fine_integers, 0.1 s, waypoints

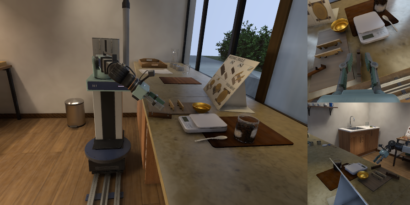R 792 328 68, 14 81 -57, 96 -25 -11, 35. Base. Camera 1541 178 352, -93 15 -34, 14 99 5
79164,32839,6758,-18820,-13722,-8759,3484,0,0,0

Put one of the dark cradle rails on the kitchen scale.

78591,33112,2844,-18764,-13649,-8773,3485,59,0,0
